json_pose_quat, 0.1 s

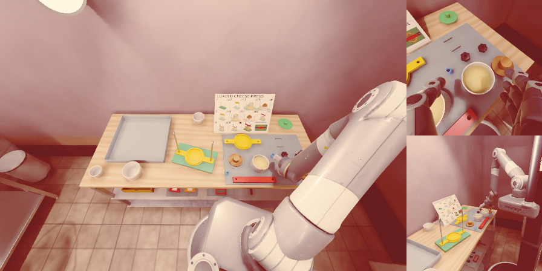R 529 -170 135, 57 -26 -78, -42 -91 0, 126, tips 0 -76 176, 30 73 178, 0 74 178, -30 73 178. Base. Head 19 55. Camera 8 180 980, 54 19 -82, 33 -94 0
{"arm": {"position": [0.529, -0.170, 0.135], "rotation": [0.069, 0.922, -0.202, 0.324], "gripper": 0.126, "thumb": [0.000, -0.076, 0.176], "index": [0.030, 0.073, 0.178], "middle": [0.000, 0.074, 0.178], "ring": [-0.030, 0.073, 0.178]}, "base": [0.000, 0.000, 0.000], "head": [0.339, 0.966]}

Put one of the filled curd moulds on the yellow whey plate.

{"arm": {"position": [0.528, -0.182, 0.124], "rotation": [0.072, 0.919, -0.209, 0.325], "thumb": [0.000, -0.076, 0.175], "middle": [0.000, 0.073, 0.178]}}
